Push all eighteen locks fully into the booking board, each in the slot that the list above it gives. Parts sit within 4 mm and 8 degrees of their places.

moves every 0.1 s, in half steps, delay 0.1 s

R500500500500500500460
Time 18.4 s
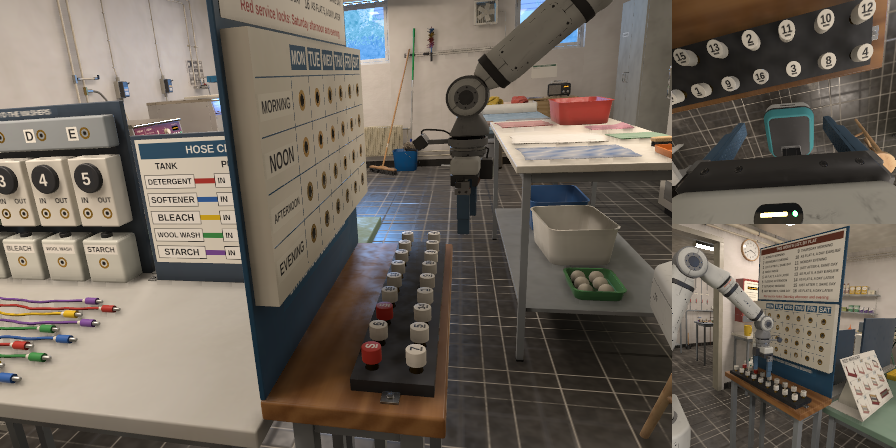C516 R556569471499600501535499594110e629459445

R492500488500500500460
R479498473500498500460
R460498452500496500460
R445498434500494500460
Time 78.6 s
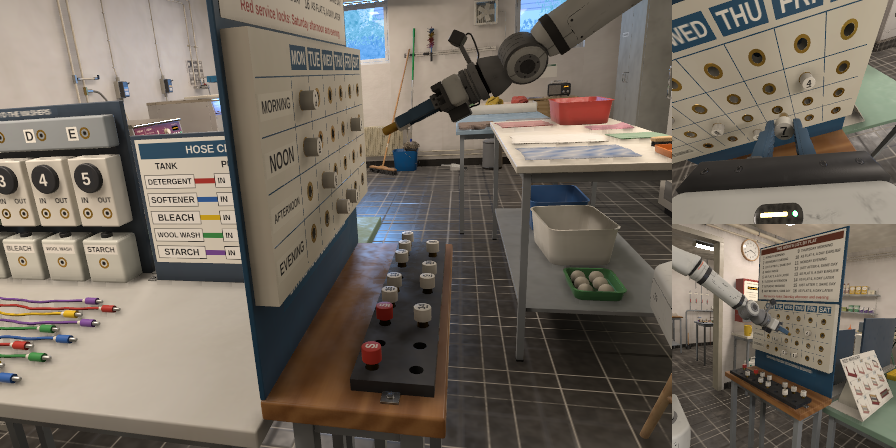C516 R527519485412539527535514593025e655453437

R489448615517504527500
R487450611517500529500
R484458597517494527500
R483470579515490525500
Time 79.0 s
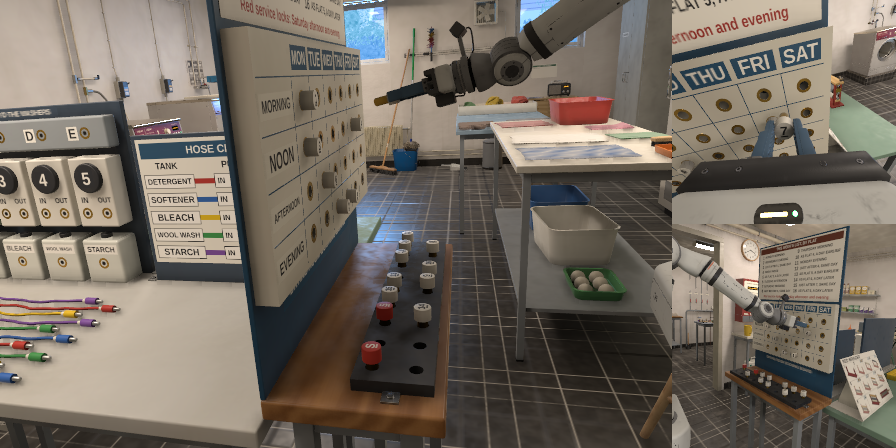C516 R525508508407519532534510593025e648454443

R484482553513490519500
R487492529509492514500
R491496512506494510500
R494500504502496506500
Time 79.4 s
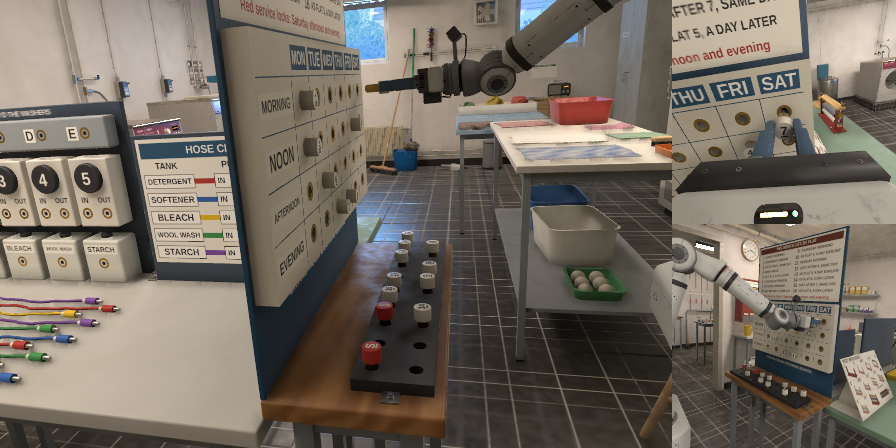C516 R522504520404503526527506596025e640457452

hold
R500498500500498500500
hold
hold
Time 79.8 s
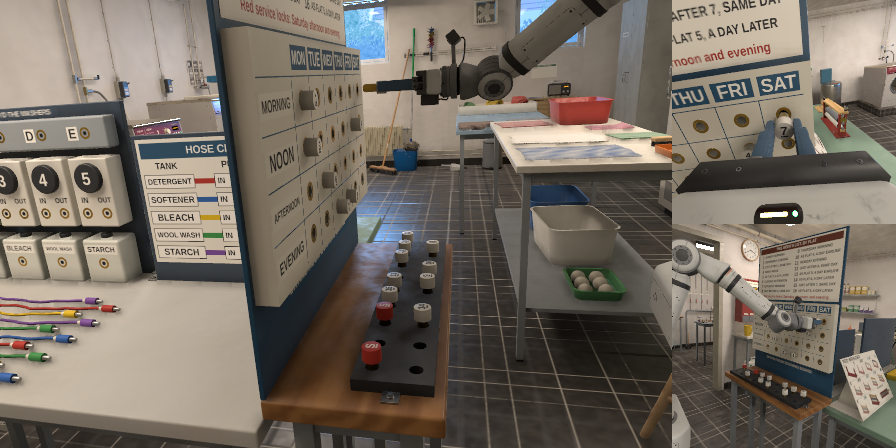C516 R521504521403500524524505597025e639457453

R490502502500498502500
R482504503500496502500
R472506507
R468502507
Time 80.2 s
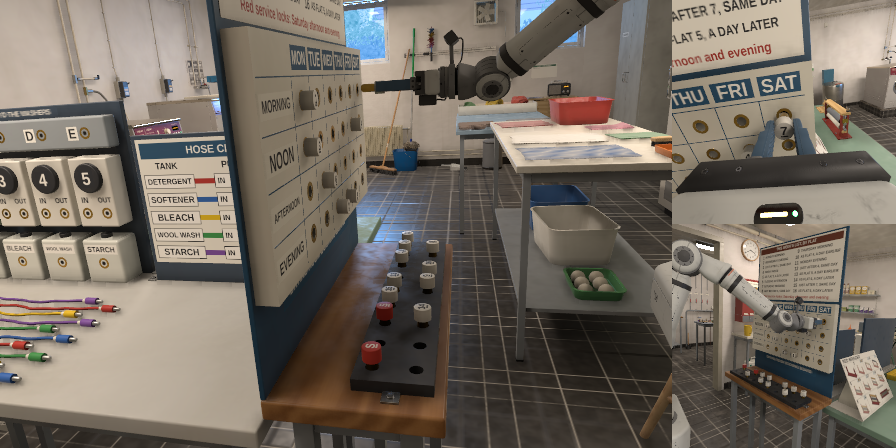C516 R519504521403500523523505597025e637458455

R464500508
R466500509
R474500507
R482500505
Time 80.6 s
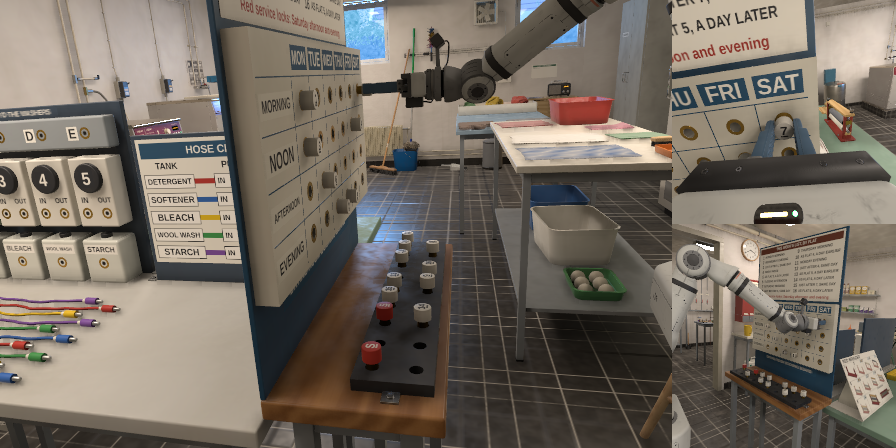C516 R512505523402500522522505597025e633460458

hold
hold
hold
hold
R498500500500500500512
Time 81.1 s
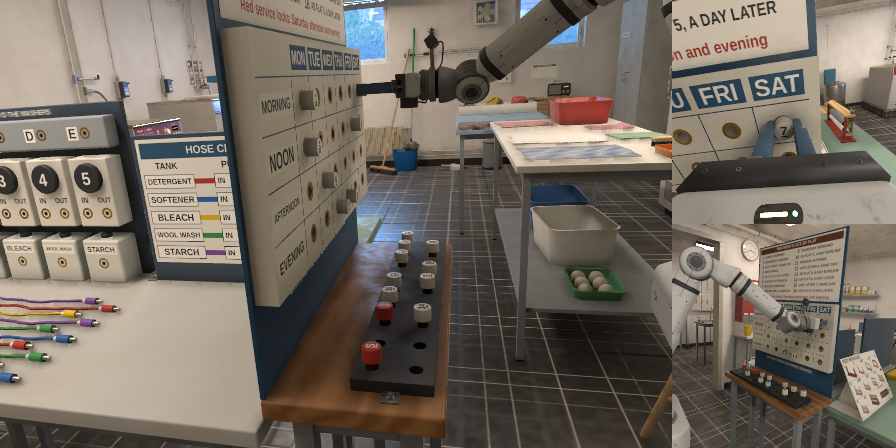C516 R510505523403500522522506597025e631461459

hold
hold
hold
hold
